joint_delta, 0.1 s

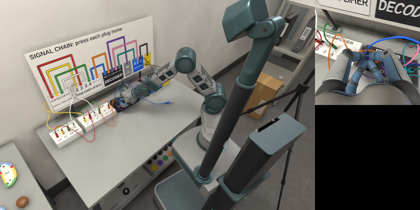R joints 36 -85 37 109 13 -13 150, 619 273 93, 64 39 -67, -3 -85 -52, 9, tips 0 -17 157, 18 0 157, 0 11 154, -11 0 153. Torso joints 585. Base. Camera -282 600 965, 59 -41 -70, -53 -85 6

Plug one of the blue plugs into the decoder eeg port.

R499501505500500495501491t500507496i488500494m500497498r503500498 B500500500
